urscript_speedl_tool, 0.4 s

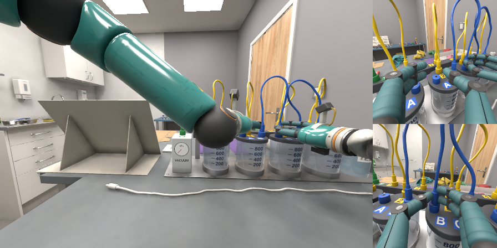R 327 71 430, -12 -3 99, 99 -11 12, 6, tips 0 -12 144, 12 11 146, -12 12 146. L 177 49 411, 55 5 84, 83 8 -55, 32, tips 0 25 145, 12 -24 147, -12 -24 147. Base. Camera 243, 0 14 99, 100 0 0

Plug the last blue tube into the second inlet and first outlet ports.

speedl(in_tool([0.014, 0.002, 0.001, 0.00, 0.00, 0.00]), a=5) # right
rq_move(255) # right
set_thumb([0.000, 0.000, 0.000]) # right
set_index([0.000, 0.000, 0.000]) # right
set_middle([0.000, 0.000, 0.000]) # right
speedl(in_tool([0.000, 0.000, 0.000, 0.00, 0.00, 0.00]), a=5) # left
rq_move(191) # left
set_thumb([0.000, 0.000, 0.000]) # left
set_index([0.000, 0.000, 0.000]) # left
set_middle([0.000, 0.000, 0.000]) # left
set_base([0.000, 0.000, 0.000])
